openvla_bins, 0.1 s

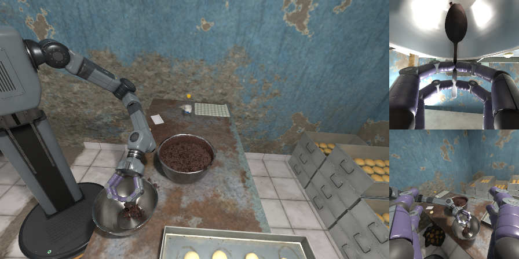R -457 33 311, 69 -30 65, 66 62 -42, 151, tips 22 -87 176, 22 87 176, -22 87 176, -22 -87 176. L -287 286 692, -15 90 -41, 99 14 -5, 1, tips 22 11 156, 22 -9 156, -22 -11 156, -22 13 156. Camera 827, 8 -82 -57

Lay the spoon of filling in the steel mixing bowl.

128 128 128 128 128 128 255 128 128 128 128 128 128 128 128 128 128 128 128 127 135 131 141 130 127 0 128 128 128 128 128 128 128 128 128 128 128 128
